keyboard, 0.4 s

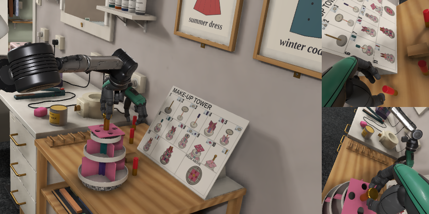R -123 444 1191, -1 100 -1, -29 1 96, 18, tips 15 29 124, 25 62 126, 6 63 125, -10 43 56, -22 42 51. L -48 587 1525, 0 100 0, -91 0 42, 29, tips 15 -25 125, 24 -69 125, 6 -69 125, -10 -40 66, -22 -39 60. Base. Camera 1432, 4 32 95, 99 -11 0

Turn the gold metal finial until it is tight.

R> e24 x15
